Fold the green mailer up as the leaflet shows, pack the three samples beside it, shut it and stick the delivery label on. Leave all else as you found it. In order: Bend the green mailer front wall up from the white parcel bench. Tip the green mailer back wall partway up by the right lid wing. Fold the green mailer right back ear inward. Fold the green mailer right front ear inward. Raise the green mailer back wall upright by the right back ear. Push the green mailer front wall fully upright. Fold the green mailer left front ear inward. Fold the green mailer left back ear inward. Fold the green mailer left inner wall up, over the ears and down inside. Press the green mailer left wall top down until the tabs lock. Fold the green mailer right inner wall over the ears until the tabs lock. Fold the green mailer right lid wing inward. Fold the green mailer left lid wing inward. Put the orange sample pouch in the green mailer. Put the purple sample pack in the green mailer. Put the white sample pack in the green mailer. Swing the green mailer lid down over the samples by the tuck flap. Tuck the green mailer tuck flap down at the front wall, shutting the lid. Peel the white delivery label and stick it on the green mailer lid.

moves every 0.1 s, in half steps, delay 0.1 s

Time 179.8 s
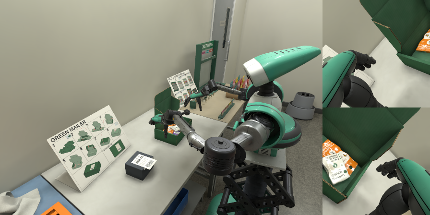C525 R558650556492600503409491539096t515487623i521606624m504606625r488607622l472604603e660632576 L497644474487597522550526417096t515512623i521394624m504394626r488393621l472396602e545599364

R497458528502492506500t500516501i500489501m500488500r500488500l500491504 L511520510500512500500t500491501m500512499r500512500l500508504
R489428546503490507500t500514501i500486501m500488500r500489500l500489505 L517540519502524499500t500491501m500512500r500511500
R483408557502488510500t500512500i500488500m500488500r500489500 L523556529502534499500t500493501i500504500m500506501r500506500l500503501
R466400547501492508500t500512500i500488500m500488500r500489500l500492502 L528566534502544499500t500494501r500502500
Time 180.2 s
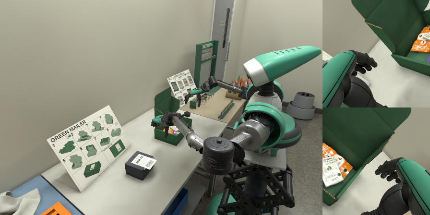C525 R557640563488599504407487534075t515503624i521592626m504594625r488595622l472593608e660628578 L499650477489597524539526412083t515503624i521403625m504405625r488405621l473406607e543600367

R443402524502498506500t500511500i500489500m500488500r500489500l500494501 L526568535506550498500t501482501i500510501m500504500r500501500
R425414497502506504500t500504500i500495500m500489500r500489500l500496500 L511554530512550497500t500497500i500502500m500501499
R420430482500512500500t500503500i500495500m500495500r500495500l500496500 L494536522519548498500t500488500i500507501m500505500
R421440473500514500500i500498500m500499500r500495500l500495500e392464481 L486520517524548496500t499508499i500497499m500499500e485566530
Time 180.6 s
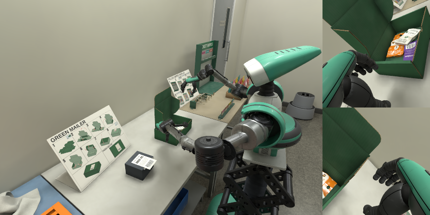C525 R544621567484599505407484534052t515514625i521581626m504580625r488581622l472585609e639624577 L503662484500595530508530405068t515492625i521410626m504408625r488406621l473409609e538607374

R415438469500516500500t501516498i500490499m500497499 L481516517530550494500e482576545
R407432466500516500500t499500500i500499500m500499500 L477516518534554494500t500509499e479582568
R399434463500516500500t500512498i500492499m500495499 L472516521535558496500i500498500e478584595
R396440460500516500500t499493500i500503500m500500501 L475518524533554495500e483580616
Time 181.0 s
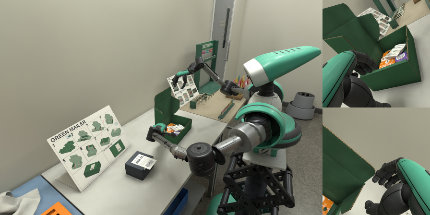C525 R523606560487599506412486545040t515521624i521575625m504577625r488578622l472580609e615613569 L499666489520586548471552420076t515499624i521408625m504408625r488407621l473409609e534623387

R393462454500514500500t500495500 L496526532522536495500e492566599
R389478450501510502500 L515528539510518498500e504548566
R389500445m500501500 L517528530e507532536
R390516443 L508524514e506520519
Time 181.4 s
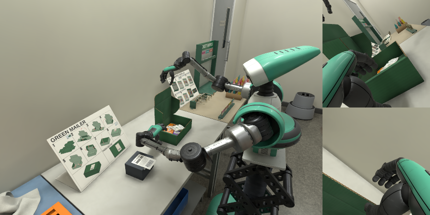C525 R500601549489599507415487551046t515516624i521577625m504578626r488578622l472580609e597601552 L501672496531580552459561432077t515499624i521407625m504407625r488407621l473409609e534634403

R398536446 L502524504
R410554454 L501524502
R446568471e483506466 L500522500
R481574491 L501524502
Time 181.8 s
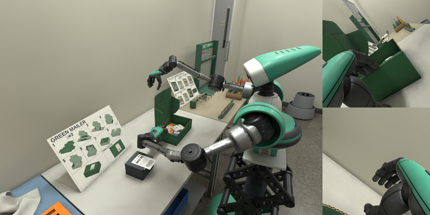C525 R483611539489599507415487551047t515516624i521577625m504578625r488578622l472580609e589597537 L501676496531579553459561432079t515499624i521406625m504404625r488407621l473409609e535636404

R498552505
Lm500507501
R497506503 Li500505501m500507501
L503516501i500506501m500508501
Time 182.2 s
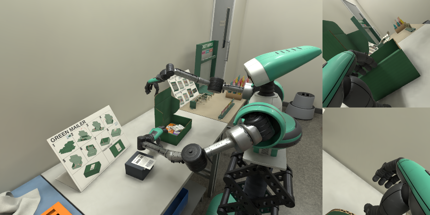C525 R483617540488599507415486551047t515516624i521577625m504578625r488578622l472580609e589601539 L501677496531578554460562433081t515499624i521403625m504403625r488407621l473409609e535637405

Li500507501m499509501
R501500502
R513502494t500494501i500506501m500505500r500506500l501505500 L502520504i500508501m500511501
R535504481t500489501i500512501m500511500r500511500l500510499 L501528502i500508501m500511501
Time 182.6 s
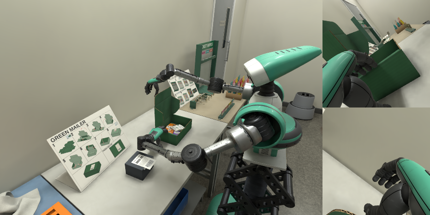C525 R484617539487599507415486551049t515515624i521579625m504579626r488579622l472582610e590602540 L501677496532578554460563433080t515499624i521404625m504403625r488407621l473409608e535637405

R559508466501498502500t500484500i500516500m500516500r500516500l500513498 L501532502i500509501m500512501
R575514457502498504500t500481500i500516500m500517500r500517500l500513496
R582522454503500501500t501477496i500514499m500518499r500518499l500514494e535540550 Li500511502m500515501
R582530452502500499500t501480495l500510495e533534540 Lm500516500
